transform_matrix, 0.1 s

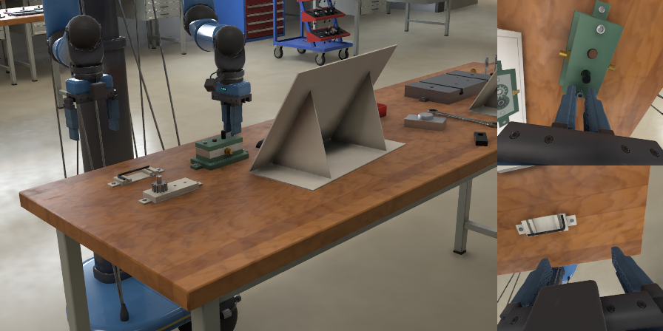R 400 -337 131, 0 0 -100, 0 -100 0, 94. L 496 4 77, 0 0 -100, -100 -7 0, 16. Base. Camera 1734 -1095 571, -69 64 -34, 69 73 -3
right matrix: 1.000 0.003 0.004 0.400 0.003 -1.000 -0.001 -0.337 0.004 0.001 -1.000 0.131; gripper: 0.094
left matrix: 0.070 -0.998 0.000 0.496 -0.998 -0.070 0.000 0.004 0.000 0.000 -1.000 0.077; gripper: 0.016
base: 0.000 0.000 0.000

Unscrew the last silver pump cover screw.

left matrix: -0.017 -1.000 0.001 0.496 -1.000 0.017 -0.001 0.001 0.001 -0.001 -1.000 0.097
